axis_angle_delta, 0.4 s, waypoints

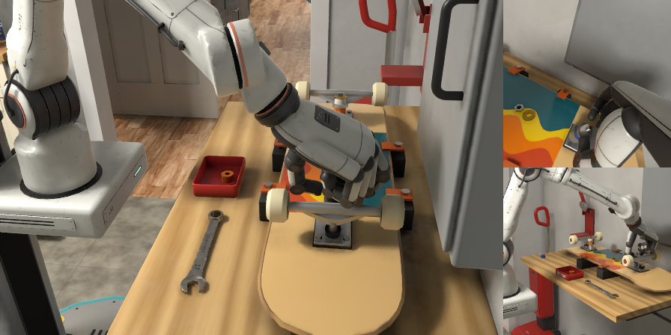R 644 -192 112, 0 21 -98, 100 -1 0, 20, tips 24 38 155, 24 96 156, 9 62 104, -14 56 90, -30 56 80. Base. Camera 647 -903 573, -16 85 -50, 99 16 -4

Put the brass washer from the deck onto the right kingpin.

position: 0.0 4.4 3.2; rotation: -1.00 -0.02 -0.02 4.9; gripper: 2.0; thumb: 0.0 0.0 0.0; index: 0.0 0.0 0.0; middle: 0.0 0.0 0.1; ring: 0.0 0.1 0.3; little: 0.0 0.0 0.4
